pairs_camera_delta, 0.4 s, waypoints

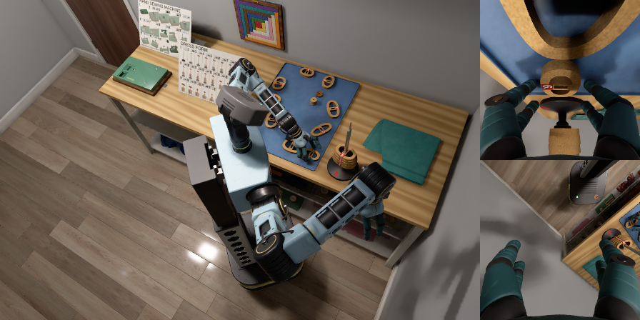R 364 159 1028, 16 50 85, -25 -81 52, 112, tips 19 -66 131, 19 66 131, -19 66 131, -19 -66 131. L 350 -33 1683, 62 64 46, 52 -77 36, 67, tips 19 42 131, 19 -42 131, -19 -42 131, -19 42 131. Base. Camera 1504, -16 -50 -85

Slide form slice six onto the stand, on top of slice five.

R: position x=+0 y=+0 z=+0 | L: position x=+0 y=+1 z=+2 rotation rx=+0.1 ry=+0.0 rz=+0.0 grip=-18 thumb thumb_x=+0 thumb_y=-8 thumb_z=+0 index index_x=+0 index_y=+12 index_z=+0 middle middle_x=+0 middle_y=-1 middle_z=+0 ring ring_x=+0 ring_y=+1 ring_z=+0 | base forward=+0 left=+0 turn_left=+0.0
